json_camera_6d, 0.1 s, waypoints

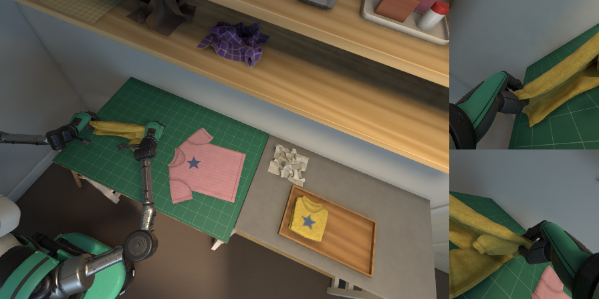R -336 -86 1056, -10 2 99, 10 -99 3, 0, tips 18 46 121, 22 62 126, 4 60 124, -13 56 122, -27 58 109. L -615 -123 1061, 2 6 100, -22 97 -6, 0, tips 17 -46 121, 20 -61 126, 4 -59 125, -13 -53 122, -28 -55 109. Base. Camera 1007, 12 -48 -87
{"right": {"position": [-0.336, -0.086, 1.056], "rotation": [-0.990, -0.099, -0.102, 0.096, -0.995, 0.031], "gripper": 0.000, "thumb": [0.018, 0.046, 0.121], "index": [0.022, 0.062, 0.126], "middle": [0.004, 0.060, 0.124], "ring": [-0.013, 0.056, 0.122], "little": [-0.027, 0.058, 0.109]}, "left": {"position": [-0.615, -0.123, 1.061], "rotation": [0.975, 0.219, -0.032, -0.220, 0.974, -0.056], "gripper": 0.000, "thumb": [0.017, -0.046, 0.121], "index": [0.020, -0.061, 0.126], "middle": [0.004, -0.059, 0.125], "ring": [-0.013, -0.053, 0.122], "little": [-0.028, -0.055, 0.109]}, "base": [0.000, 0.000, 0.000]}

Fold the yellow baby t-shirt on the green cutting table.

{"right": {"position": [-0.336, -0.066, 1.054], "rotation": [-0.990, -0.098, -0.104, 0.097, -0.995, 0.020], "gripper": 0.000, "thumb": [0.018, 0.060, 0.115], "index": [0.020, 0.048, 0.120], "middle": [0.004, 0.055, 0.122], "ring": [-0.013, 0.056, 0.122], "little": [-0.027, 0.059, 0.109]}, "left": {"position": [-0.615, -0.114, 1.061], "rotation": [0.976, 0.217, -0.032, -0.217, 0.976, 0.005], "gripper": 0.000, "thumb": [0.018, -0.061, 0.114], "index": [0.020, -0.044, 0.120], "middle": [0.004, -0.054, 0.123], "ring": [-0.013, -0.054, 0.122], "little": [-0.028, -0.056, 0.109]}, "base": [0.000, 0.000, 0.001]}
